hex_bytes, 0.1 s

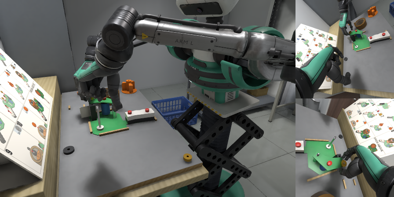R -231 327 708, -1 100 0, -35 -1 -94, 35, tips 15 22 124, 24 72 126, 7 72 126, -10 41 65, -22 39 59. L -105 227 436, -1 100 1, 67 1 -74, 37, tips 15 -11 113, 15 -83 114, 7 -44 74, -10 -40 66, -21 -39 60. Base. Camera 440, 0 43 90, 100 1 0

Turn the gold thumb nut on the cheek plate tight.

7ED8048017F87FD5D5A1B8008008008008008008008008008008008008008008008008008008008008009D0800800800800800800800800800800800800800800800800800800
